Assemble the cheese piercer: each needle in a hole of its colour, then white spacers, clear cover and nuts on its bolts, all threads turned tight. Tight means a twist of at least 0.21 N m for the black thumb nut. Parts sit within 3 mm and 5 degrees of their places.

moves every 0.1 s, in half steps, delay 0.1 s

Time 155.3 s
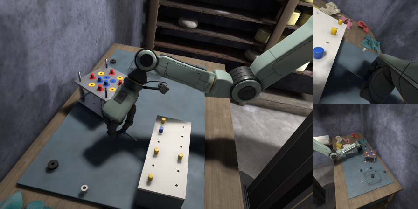C541 R485642372500600500435500424000t522541628i525567631m508553578r486550570e586596394

R500532500500502500500
R500524500
R500520500
R500514500
hold
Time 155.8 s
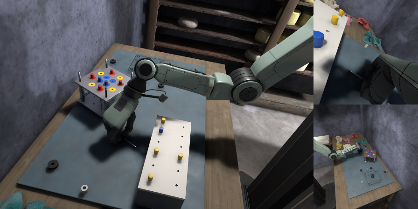C541 R485650372500600500434500425000t522541628i525567631m508553578r486551569e587597394

hold
hold
Rt500502499i500498499
Rt501500500i500499500
Rt500499500i500501500
Rt500499500
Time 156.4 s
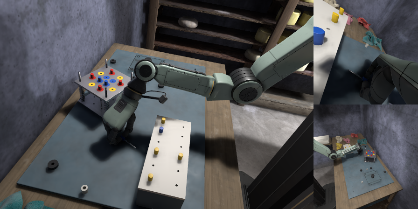C541 R485650372500600500434500425001t523540629i524568631m508553578r486551569e587597394

Rt500499500i500501500
Rt500499500i500502500
Rt500495500i499506500m500500501r500500501
Rt500495500i499508499m500499506r500498505
Rt500497500m500499508r500499506
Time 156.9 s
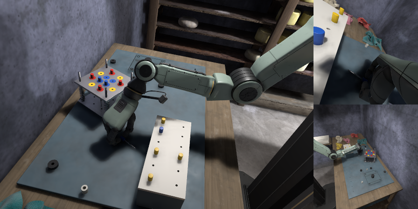C541 R485650372500600500434500425007t522537628i524573631m508553579r486550570e587597394

Rm500500507r500499507
Rt500501500m500500505r500499506
Rm500500504
Rr500500502
hold
